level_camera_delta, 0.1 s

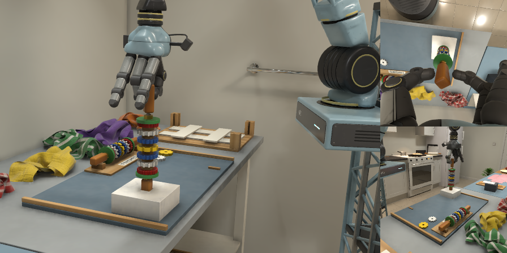R -94 173 1060, 0 100 0, -29 0 -96, 37, tips 0 -31 157, 30 124 157, 0 29 160, -30 124 158. Camera 1243, 1 22 98, 100 -4 0

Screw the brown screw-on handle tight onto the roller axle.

R501500499500456499499t500500500i500500500m500500500r500501500
